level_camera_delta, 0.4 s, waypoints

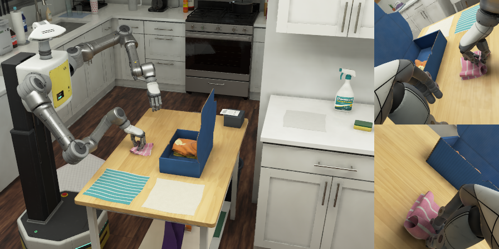R -278 1228 2151, 1 100 -1, 99 -1 -10, 1, tips 16 39 136, 26 54 136, 7 57 136, -11 52 132. L -205 1073 2357, 0 100 0, -39 0 92, 40, tips 14 -23 134, 25 -79 135, 7 -79 135, -11 -79 131. Base. Camera 1245, 0 45 89, 100 0 0

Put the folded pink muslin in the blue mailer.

R540354468497505481499t502516496i498494497m500496498r500499500 L500500500500500500499t500500500i500500500m500500500r500501500 B500500500
